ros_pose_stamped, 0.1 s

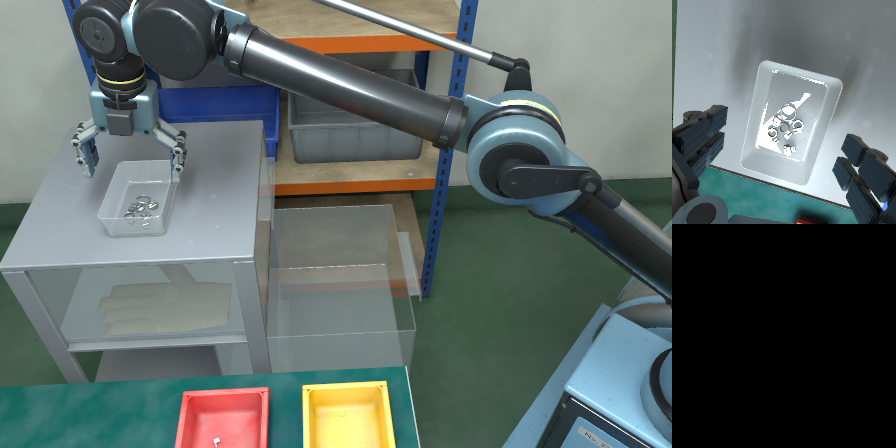R 720 -861 958, 7 -14 -99, -70 70 -14, 120. Camera 1043 -136 1513, -54 -49 -68, -67 75 -1
pose: {position: {x: 0.7198, y: -0.8613, z: 0.9583}, orientation: {x: -0.382, y: 0.921, z: -0.076, w: 0.005}}
gripper: {position: 0.1198}

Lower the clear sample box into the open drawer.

pose: {position: {x: 0.7201, y: -0.8618, z: 0.9484}, orientation: {x: -0.382, y: 0.922, z: -0.071, w: 0.005}}
